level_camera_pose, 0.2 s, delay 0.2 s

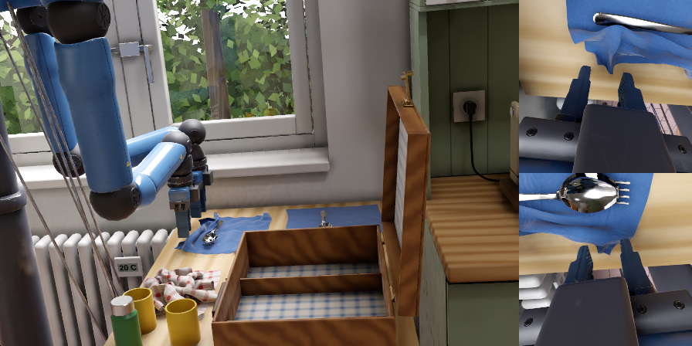R -253 609 1608, -4 100 1, 0 1 -100, 36. L -230 614 1759, -4 100 0, -21 0 -98, 36. Base. Camera 659, -3 28 96, 100 10 0
R437652652496600501500501400036 L442653690496600500479500402036 B500500500

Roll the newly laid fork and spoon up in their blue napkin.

R436650652499600500527500404036 L441651690500600500453500412036
